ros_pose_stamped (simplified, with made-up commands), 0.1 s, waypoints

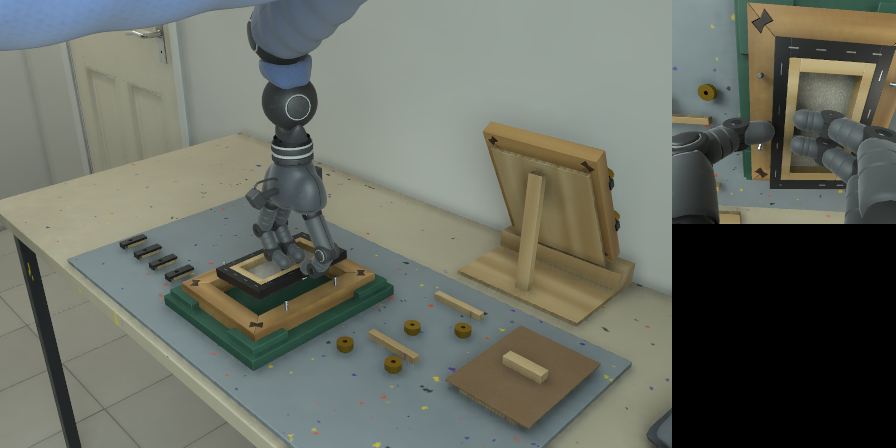R 728 -210 90, 0 -1 -100, 0 100 -1, 17, tips 0 -22 158, 15 18 160, -15 18 160. Base. Camera 153 -921 614, 61 66 -44, 73 -68 -1
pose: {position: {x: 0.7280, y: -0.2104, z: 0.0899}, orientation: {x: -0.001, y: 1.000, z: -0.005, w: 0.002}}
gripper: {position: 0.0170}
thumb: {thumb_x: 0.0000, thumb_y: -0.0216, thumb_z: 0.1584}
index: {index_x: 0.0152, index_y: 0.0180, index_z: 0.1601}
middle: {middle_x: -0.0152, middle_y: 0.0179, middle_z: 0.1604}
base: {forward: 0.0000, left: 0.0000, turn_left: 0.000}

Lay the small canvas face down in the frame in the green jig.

pose: {position: {x: 0.7276, y: -0.2099, z: 0.0872}, orientation: {x: -0.001, y: 1.000, z: -0.008, w: 0.003}}
gripper: {position: 0.0024}
thumb: {thumb_x: 0.0000, thumb_y: -0.0168, thumb_z: 0.1556}
index: {index_x: 0.0152, index_y: 0.0144, index_z: 0.1579}
middle: {middle_x: -0.0152, middle_y: 0.0111, middle_z: 0.1565}
base: {forward: 0.0000, left: 0.0000, turn_left: -0.001}
